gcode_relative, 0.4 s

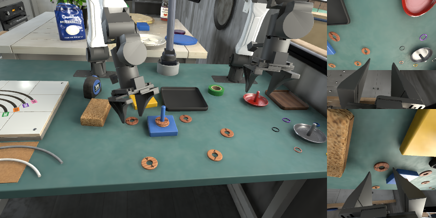R 391 -143 22, 34 26 -90, -60 80 0, 58. L 389 220 124, 23 -4 -97, 19 98 1, 58. Camera 904 -108 391, -83 10 -55, 7 100 7

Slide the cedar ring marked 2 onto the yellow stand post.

T1 G91 G1 X-3.0 Y-1.2 Z-8.1 A0.6 B-0.8 C0.0 S53.3
